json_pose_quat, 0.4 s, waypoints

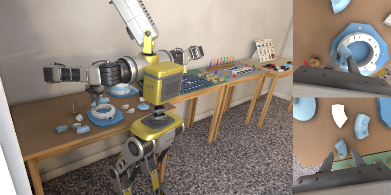R 304 -352 50, 0 0 -100, 99 -15 0, 53. L 400 101 72, 1 0 -100, -93 -37 -1, 31. Base. Camera -666 698 701, 64 -63 -44, -69 -73 5
{"right": {"position": [0.304, -0.352, 0.050], "rotation": [0.002, -0.759, -0.651, -0.002], "gripper": 0.053}, "left": {"position": [0.400, 0.101, 0.072], "rotation": [0.003, -0.829, 0.560, -0.005], "gripper": 0.031}, "base": [0.000, 0.000, 0.000]}

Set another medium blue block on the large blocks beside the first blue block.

{"right": {"position": [0.304, -0.352, 0.020]}, "left": {"position": [0.399, 0.101, 0.062], "rotation": [0.002, -0.828, 0.561, -0.007], "gripper": 0.026}}
